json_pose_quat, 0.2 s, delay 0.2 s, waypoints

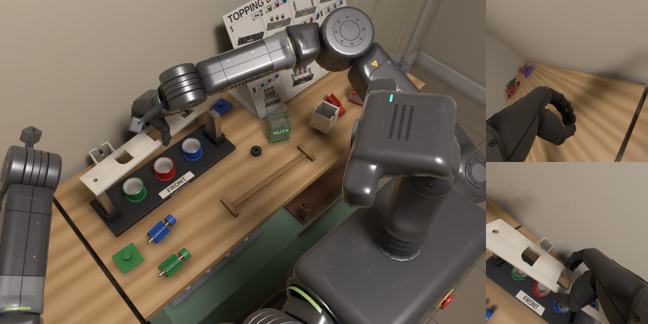R 552 115 183, 0 1 -100, 99 17 0, 52, tips 17 13 125, 24 80 125, 6 80 125, -10 43 56, -22 42 51. L 497 449 201, -4 2 -100, -46 -89 0, 20, tips 14 -28 124, 24 -63 125, 5 -64 125, -10 -43 56, -22 -41 51. Base. Camera -15 331 905, 43 -36 -83, -65 -76 -1
{"right": {"position": [0.552, 0.115, 0.183], "rotation": [0.006, -0.645, -0.764, -0.004], "gripper": 0.052, "thumb": [0.017, 0.013, 0.125], "index": [0.024, 0.080, 0.125], "middle": [0.006, 0.080, 0.125], "ring": [-0.010, 0.043, 0.056], "little": [-0.022, 0.042, 0.051]}, "left": {"position": [0.497, 0.449, 0.201], "rotation": [0.005, -0.971, 0.237, 0.021], "gripper": 0.020, "thumb": [0.014, -0.028, 0.124], "index": [0.024, -0.063, 0.125], "middle": [0.005, -0.064, 0.125], "ring": [-0.010, -0.043, 0.056], "little": [-0.022, -0.041, 0.051]}, "base": [0.000, 0.000, 0.000]}

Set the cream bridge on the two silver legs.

{"right": {"position": [0.556, 0.119, 0.168], "rotation": [0.006, -0.687, -0.727, -0.003], "gripper": 0.037, "thumb": [0.019, 0.050, 0.115], "index": [0.022, 0.061, 0.121], "middle": [0.006, 0.062, 0.120], "little": [-0.021, 0.042, 0.051]}, "left": {"position": [0.497, 0.448, 0.201], "gripper": 0.006, "thumb": [0.017, -0.055, 0.113], "index": [0.021, -0.048, 0.120], "middle": [0.006, -0.051, 0.120], "little": [-0.021, -0.041, 0.051]}}
